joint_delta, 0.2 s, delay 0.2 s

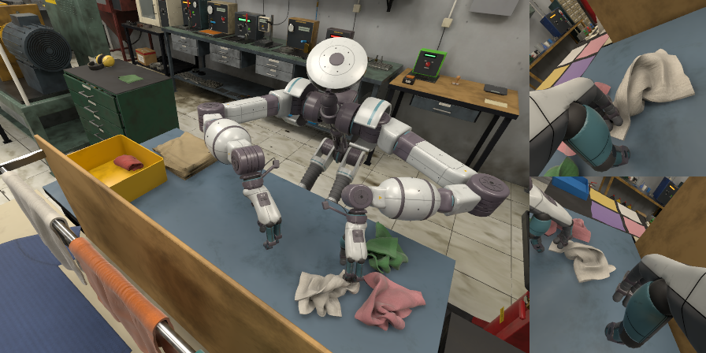R joints 129 21 -83 86 89 -60 4, 815 141 136, 1 1 -100, 48 88 1, 40, tips 22 28 153, 30 88 155, 6 88 154. L joints 114 72 -80 126 46 -93 93, 679 385 22, 3 3 -100, -76 -64 -4, 38, tips 21 -29 153, 30 -87 155, 6 -87 154. Torso joints 267. Base. Camera 1312 462 825, -65 -45 -61, -60 80 5

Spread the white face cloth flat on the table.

R500500500500500500500501t500500500i500501499m500500500 L498499499497493501497462t503471492i500519495m500510497 B500500500
